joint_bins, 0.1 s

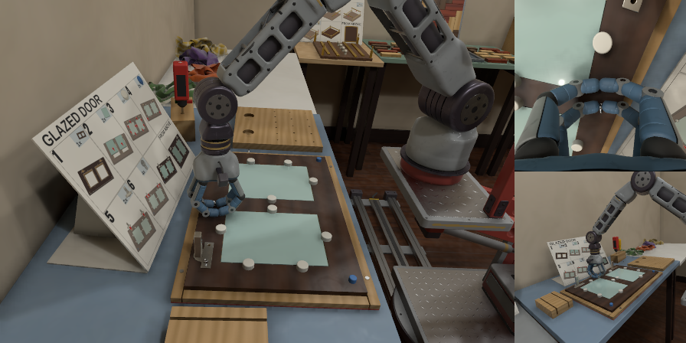R joints -19 42 94 6 44 -1, 860 218 842, -2 7 -100, 96 28 0, 0, tips 18 -7 130, 18 6 130, -18 10 131, -18 -9 131. Torso joints 367. Base. Camera 800 875 1356, -3 -85 -53, -100 0 5

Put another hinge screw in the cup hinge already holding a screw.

128 127 128 128 129 128 0 128 128 128 128 128 128 128 128 128 128 128 128 128 128 128 128
